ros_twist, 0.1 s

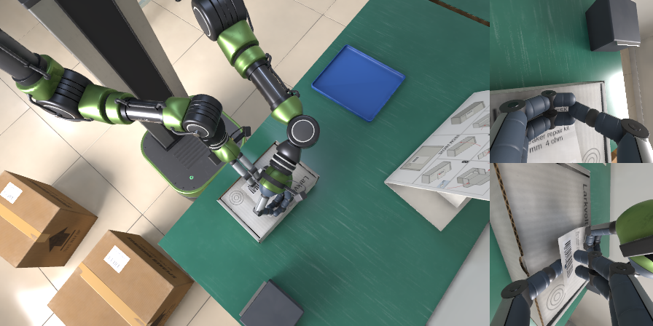R 539 -15 112, 79 0 -61, 61 0 79, 10, tips 0 -15 145, 12 12 147, -12 12 146. L 634 -44 94, 31 -49 -82, -17 -87 46, 0, tips 0 5 129, 12 -4 131, -12 -1 128. Base. Camera 721 -118 846, -30 16 -94, 70 70 -11

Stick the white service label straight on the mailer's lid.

right_twist: {linear: {x: 0.000, y: 0.000, z: 0.000}, angular: {x: 0.00, y: 0.00, z: 0.00}}
right_gripper: {position: 0.018}
right_thumb: {thumb_x: 0.000, thumb_y: 0.000, thumb_z: 0.000}
right_index: {index_x: 0.000, index_y: 0.000, index_z: 0.000}
right_middle: {middle_x: 0.000, middle_y: 0.000, middle_z: 0.000}
left_twist: {linear: {x: 0.000, y: 0.000, z: 0.000}, angular: {x: 0.00, y: 0.00, z: 0.00}}
left_gripper: {position: 0.000}
left_thumb: {thumb_x: 0.000, thumb_y: 0.000, thumb_z: 0.000}
left_index: {index_x: 0.000, index_y: 0.000, index_z: 0.000}
left_middle: {middle_x: 0.000, middle_y: 0.000, middle_z: 0.000}
cmd_vel: {linear: {x: 0.000, y: 0.000}, angular: {z: 0.00}}
